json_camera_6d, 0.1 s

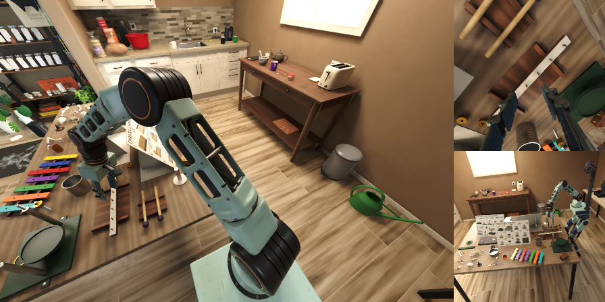R -493 163 626, -27 74 61, -9 61 -79, 50. Base. Camera 1493, 0 -70 -71
{"arm": {"position": [-0.493, 0.163, 0.626], "rotation": [0.958, 0.271, 0.096, -0.094, 0.610, -0.787], "gripper": 0.050}, "base": [0.000, 0.000, 0.000]}

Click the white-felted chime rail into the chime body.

{"arm": {"position": [-0.501, 0.163, 0.625], "rotation": [0.924, 0.367, -0.111, -0.316, 0.565, -0.762], "gripper": 0.050}, "base": [0.000, 0.000, 0.000]}
